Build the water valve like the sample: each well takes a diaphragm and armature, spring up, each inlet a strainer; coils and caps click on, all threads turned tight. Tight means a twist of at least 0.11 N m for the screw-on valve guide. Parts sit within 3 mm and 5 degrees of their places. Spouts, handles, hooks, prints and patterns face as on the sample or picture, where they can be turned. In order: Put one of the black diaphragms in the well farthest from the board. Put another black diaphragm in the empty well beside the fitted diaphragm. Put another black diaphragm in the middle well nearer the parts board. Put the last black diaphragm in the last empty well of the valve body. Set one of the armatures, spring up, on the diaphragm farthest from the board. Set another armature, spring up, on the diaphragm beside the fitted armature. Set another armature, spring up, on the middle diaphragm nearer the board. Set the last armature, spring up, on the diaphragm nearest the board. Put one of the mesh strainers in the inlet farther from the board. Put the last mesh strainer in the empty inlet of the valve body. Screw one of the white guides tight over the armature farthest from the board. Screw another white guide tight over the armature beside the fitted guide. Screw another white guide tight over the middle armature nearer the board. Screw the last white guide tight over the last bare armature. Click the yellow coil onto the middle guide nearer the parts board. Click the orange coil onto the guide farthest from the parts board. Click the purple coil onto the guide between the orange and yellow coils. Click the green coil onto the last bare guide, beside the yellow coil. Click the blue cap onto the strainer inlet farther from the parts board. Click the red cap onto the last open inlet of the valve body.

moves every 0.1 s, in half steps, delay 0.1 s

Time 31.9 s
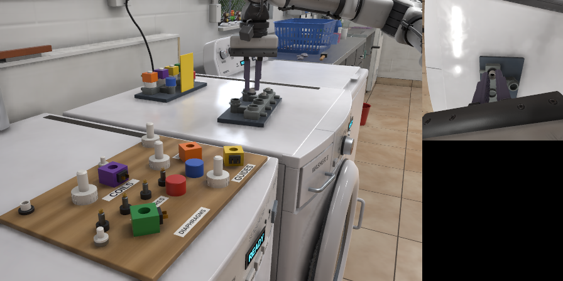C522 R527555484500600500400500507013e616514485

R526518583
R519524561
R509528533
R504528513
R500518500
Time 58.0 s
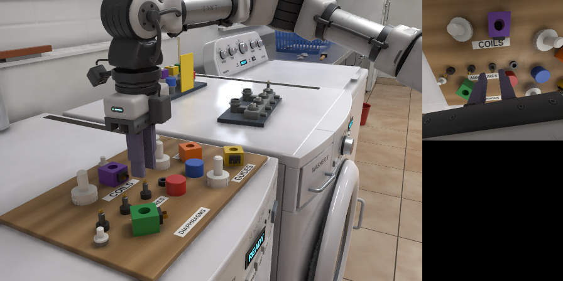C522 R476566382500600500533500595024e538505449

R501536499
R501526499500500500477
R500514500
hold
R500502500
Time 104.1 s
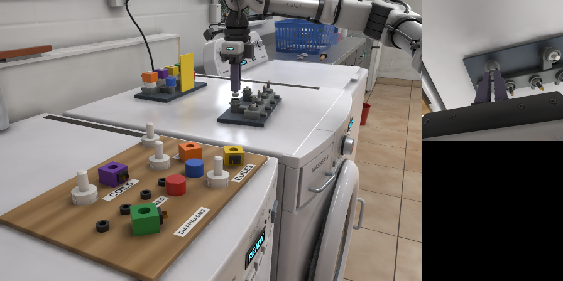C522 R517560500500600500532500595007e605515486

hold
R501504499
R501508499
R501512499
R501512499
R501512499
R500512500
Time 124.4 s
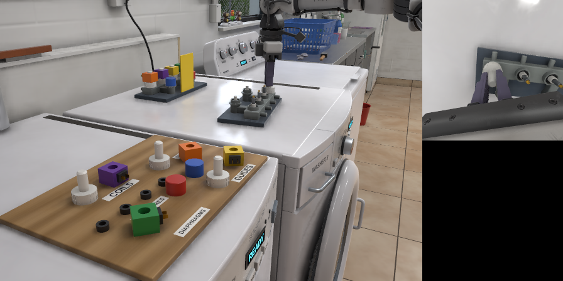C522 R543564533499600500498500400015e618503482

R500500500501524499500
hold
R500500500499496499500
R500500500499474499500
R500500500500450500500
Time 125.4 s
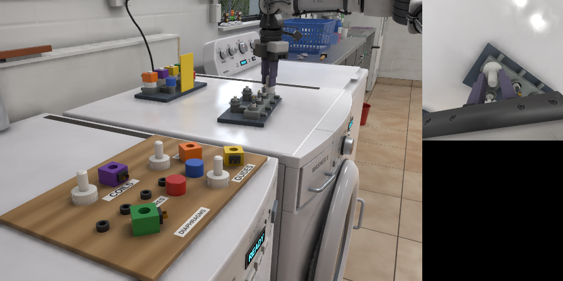C522 R543564533500600500557500418025e619505482

R500500500500396500500
R500500500499394501500
R500500500499394501500
R500500500500396500500
R500502500500396500500
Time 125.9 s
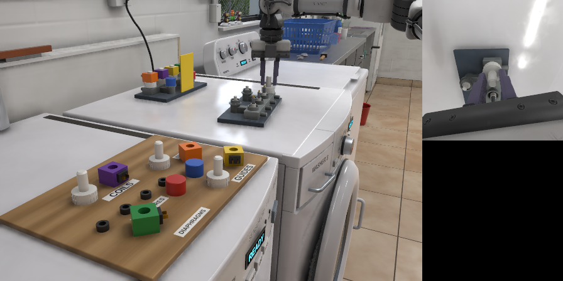C522 R543564533500600500600500498025e619509484

R500500500500394500500
R500500500500394500500
R500500500500394500500
R500500500500394500500
R500500500500396500500
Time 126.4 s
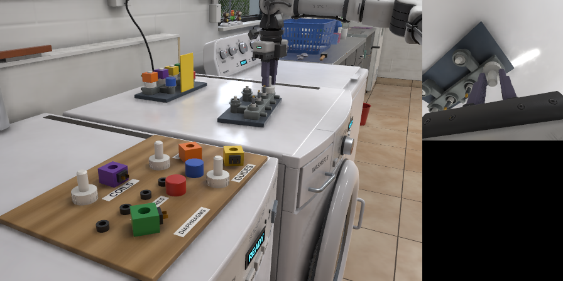C522 R543564533500600500561500579025e620512484

R500500500499396499500
R500500500499394499500
R499500501499398501500
R500500500499414501500
R500500500500434500482
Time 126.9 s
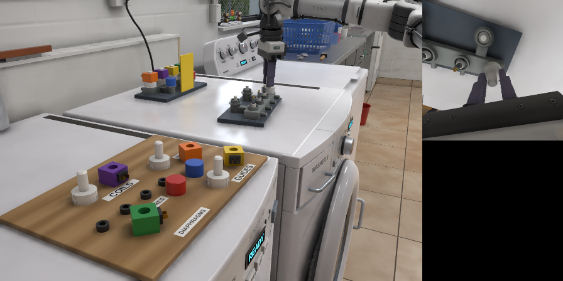C522 R543564533500600500474500597025e620515485

R500500500500456500500
R500500500500476500500
R500500500500490500500
hold
hold
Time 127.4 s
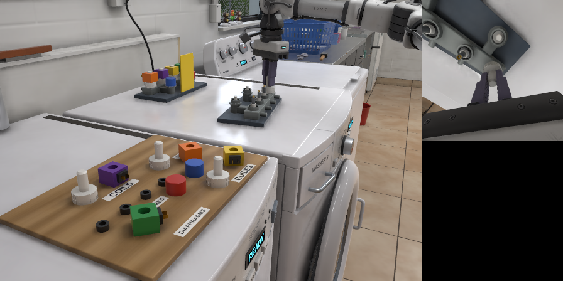C522 R544564533500600500448500586015e620516485

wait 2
R500500500500524500500
R500500500500550500500
R500500500500578500500
R500500500500596500500
R500500500501606499500
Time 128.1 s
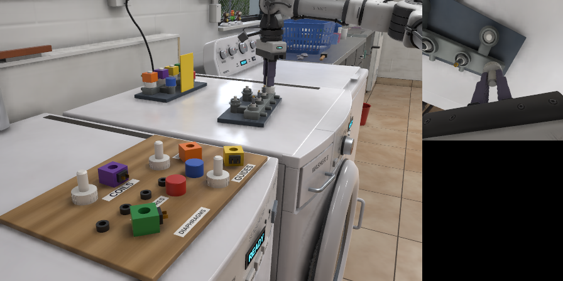C522 R543564533500600500477500597015e620515485

R500500500501608499500e497496500
R500500500500610500500
R500500500501610499500
R500500500501610499500
R500500500501610499500
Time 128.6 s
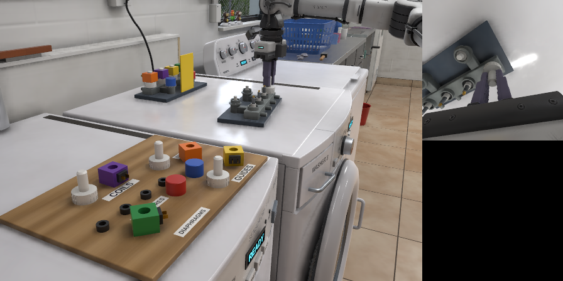C522 R543564533500600500567500574015e620513485

R500500500501610499500
R500500500501606499500
R500500500501594499500
R500500500501580499500
R500500500501562499500
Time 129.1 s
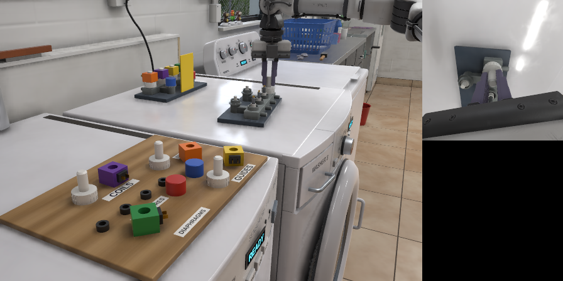C522 R543564533500600500600500490015e620510484

R500500500501548499500
R500500500501540499500
R500500500501538499500
R500500500501538499500
R500500500500538497500
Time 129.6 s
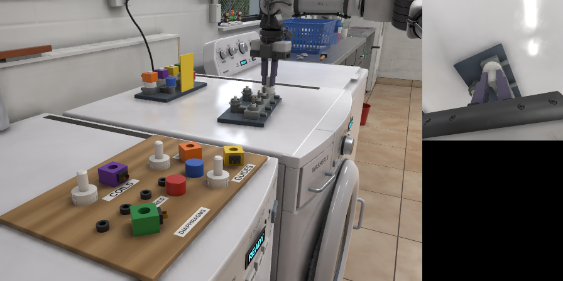C522 R543564533499600500585501448015e620508483

R500500500500538497500
R500500500501540499500
R500500500501540499500
R500500500500538497500
R500500500500528497500
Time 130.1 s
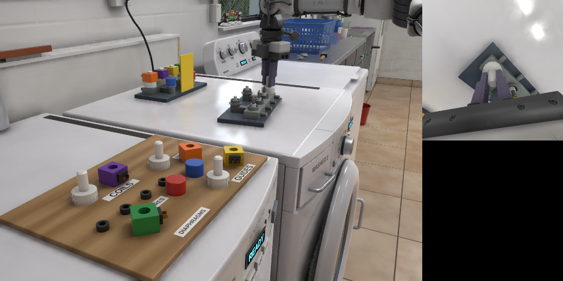C522 R543564533499600500562500422015e619506483

R500500500500500500500
hold
hold
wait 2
R500500500500498500510
hold
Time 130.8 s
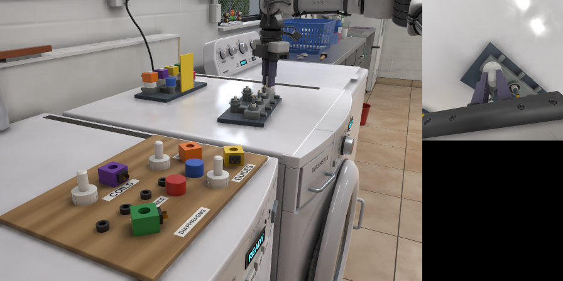C522 R543564533500600500557500418015e619506483

hold
hold
hold
R500490500
R500472500
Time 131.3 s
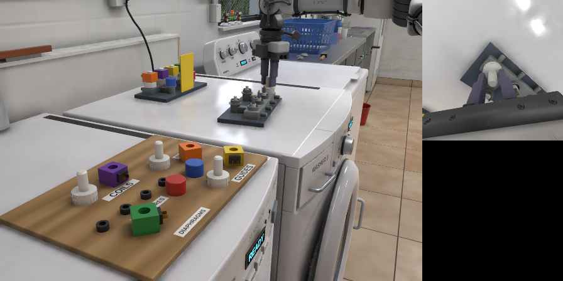C522 R543564533500600500557500418025e619506483

R499458499500498500500
R496454496500494500500
R488462478500486500500
R476472457500474500505
R465482437500466500500
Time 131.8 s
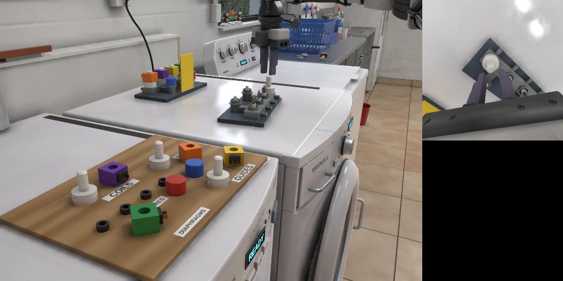C522 R542554530500600500563500422025e618502481

R458490427500464500500e496494498
R456494421500462500500e494518508
R456496421499462499500e490522510
R456498421497464500500
R454498419499464501500
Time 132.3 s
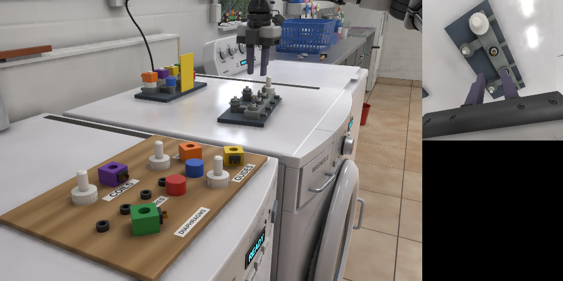C522 R531552510500600500585500447030e617502482

R456500418499462501500
R457500420500462500500
R456500421500464500500
R456500421500464500500
R456500421499464499500
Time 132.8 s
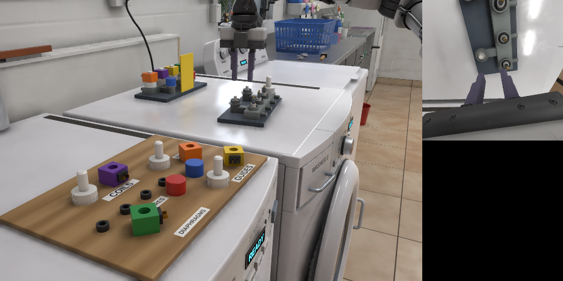C522 R521552492500600500597500475030e611502482

R456500421499464499500
R456500421499464501500
R456500421499462501500
R457500420500462500500
R456500421500464500500
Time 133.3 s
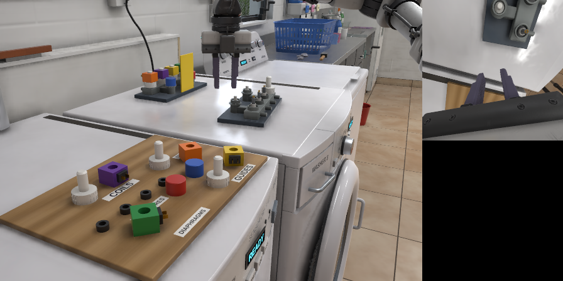C522 R508552469500600500599500511030e599501482

R456500421500464500500
R456500421499464501500
R456500421499464501500e435510487
R456500421500464500500
R456502421500462500500
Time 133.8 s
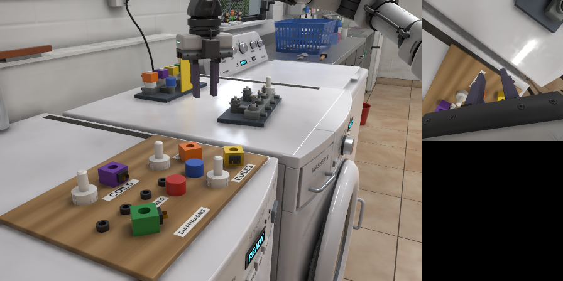C522 R497552448500600500591500542030e584502479

R456502421500462500500
R456502421500464500500
R456504421500464500500
R457508420499464501500
R456514421499464501500
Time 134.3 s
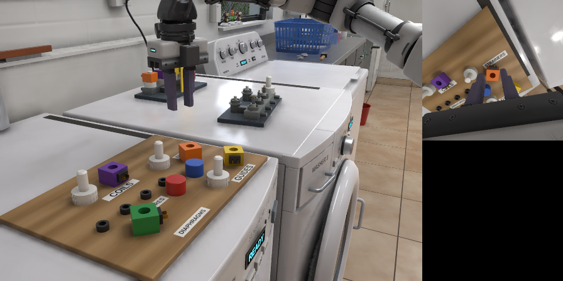C522 R485553428501600500572499570030e566503472

R461522430500464500500
R468534440500462500500
R479540460499466501500
R491536481499474501500
R497524497500486500500
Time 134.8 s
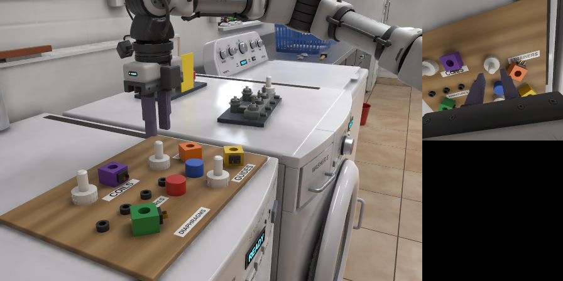C522 R477560412500600500546500589030e552508464

R500512500500494500500
hold
hold
R500500500
R501510499
R503520500
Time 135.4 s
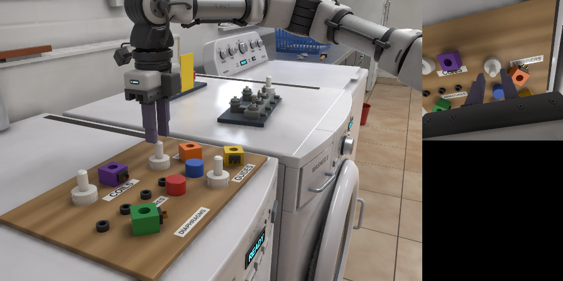C522 R477562412500600500542500591030e551510464

R503528500
R500532500
R500528500
R500520500500500500477
R500510500
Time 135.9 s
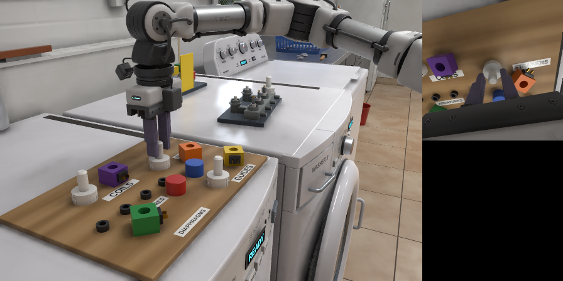C522 R477569412500600500542500591030e551513465

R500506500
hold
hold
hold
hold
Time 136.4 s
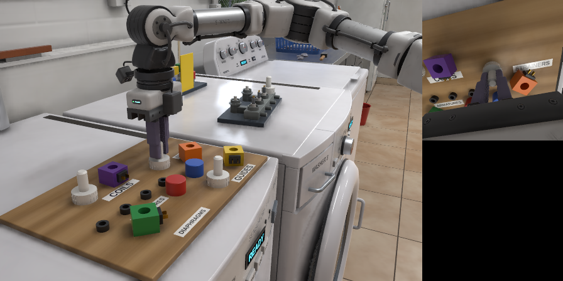C522 R477571412500600500542500591015e551513465

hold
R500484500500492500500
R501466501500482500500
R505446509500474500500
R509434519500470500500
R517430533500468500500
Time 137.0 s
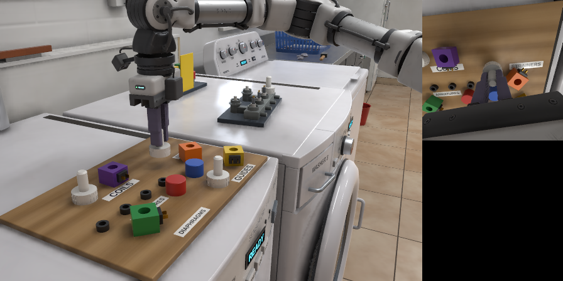C522 R478565413500600500532500595015e552511465

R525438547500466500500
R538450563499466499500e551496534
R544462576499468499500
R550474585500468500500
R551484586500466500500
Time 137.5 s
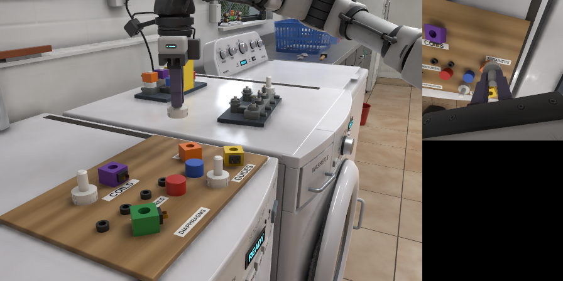C522 R487549429500600499500501600016e563507472

R551492589501466499500
R552498591501468499500e575500531
R552500591500468500500e581490525
R552500591499468499500e576498522
R552500591499466499500
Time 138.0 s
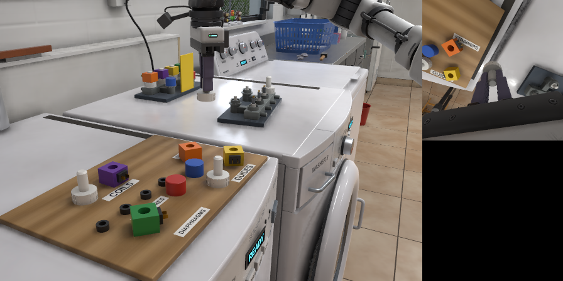C522 R500548452500600500471500596015e582508480

R552500591500466500500e570500513
R552502591500468500500e573488508
R554500589500468500500e566494506
R552500591500466500500e559510507
R552500591501466499500e555516506
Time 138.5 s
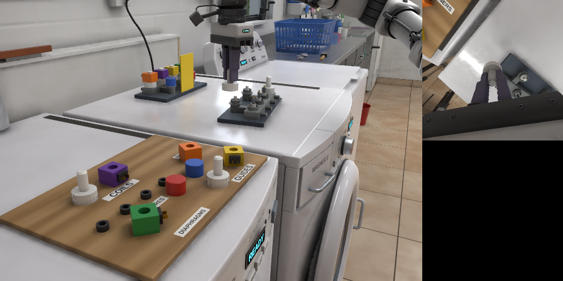C522 R514548475500600500444500583015e601508484

R552500591501466499500e552492497
R552500591500468500500e550486494
R552500591500468500500
R552500591500466500500
R551502589500466500500
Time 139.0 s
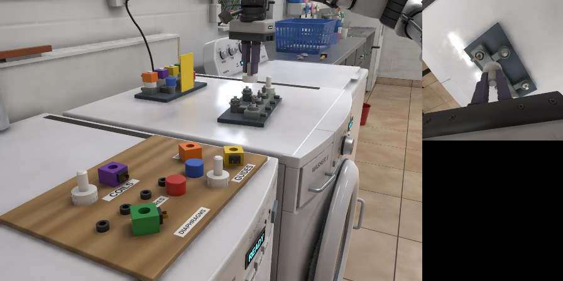C522 R528548499500600500423500563015e614508484

R548502583500466500500
R542504571501466499500e521498496
R531506553503468500500e516482493
R517512530503474500500
R507518513500480500500
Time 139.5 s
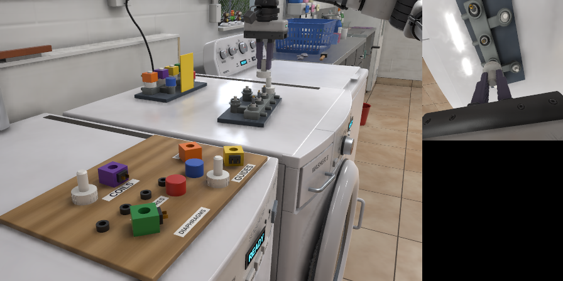C522 R537549516500600500408500540015e620509484

R500516503
hold
hold
hold
hold
R501512499
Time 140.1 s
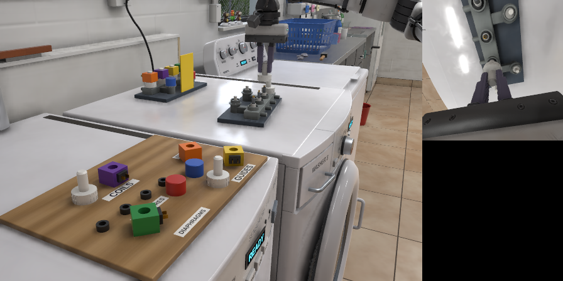C522 R538551518500600500405500532015e620510484

R501526499
R501538499
R500542500
R500536500
R500528500
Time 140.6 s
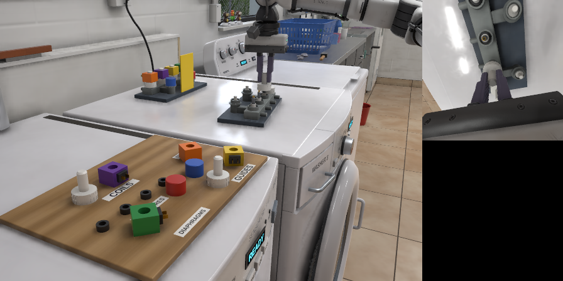C522 R538559518501600500405500532015e621513484

R500518500
R500514500
R500508500
hold
hold
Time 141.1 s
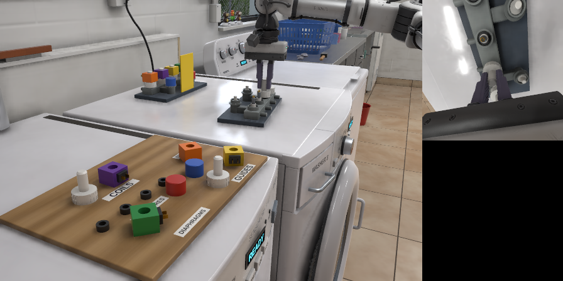C522 R538563518500600501405500532015e622516485

R500502500500522500500
R500502500500548500500
R501502499500578500500
R501502499500598500500
R501502499500608500500
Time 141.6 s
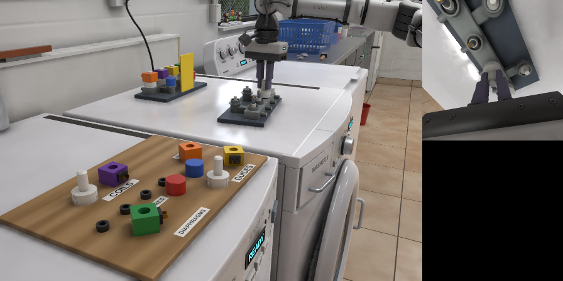C522 R539563518500600501425500567015e622515485

R501502499500608500500
R501502499500610500500
R500502500500610500500
R500502500500610500500
R500502500501610499500
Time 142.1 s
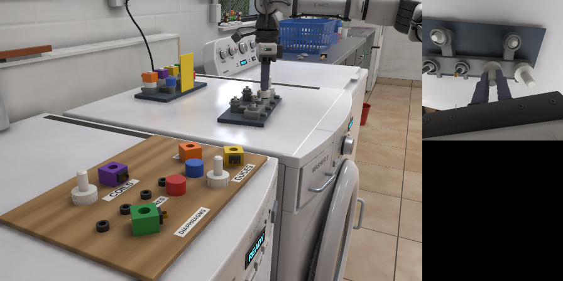C522 R538563518500600500513500599015e622511484

R500502500501610499500
R500502500500610500500
R500502500501610499500
R500502500501608499500
R500502500501608499500
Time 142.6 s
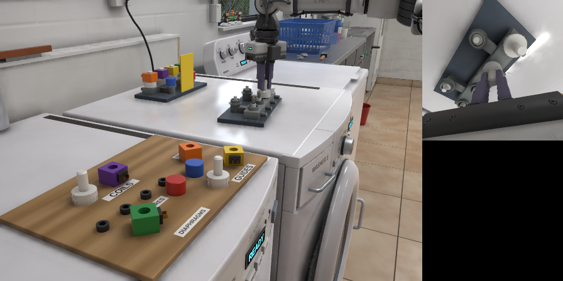C522 R538563517500600499590501544015e622506482

R500502500500610497500e499496499
R500502500500610497500e503504500
R500502500501610499500
R500502500500610497500e500504500
R501502501500610497500
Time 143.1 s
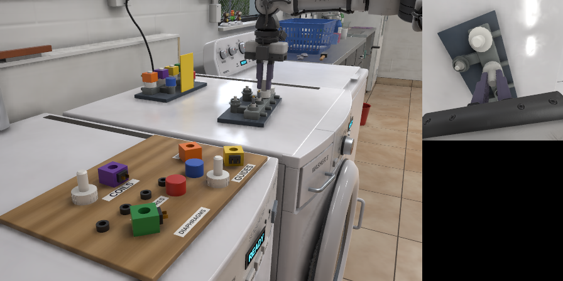C522 R538563517499600500587501451015e622503481

R501502501500610497500e499496499
R501502501500606497500
R501502501500590497500
R501502501501568499510
R503502500501544499500
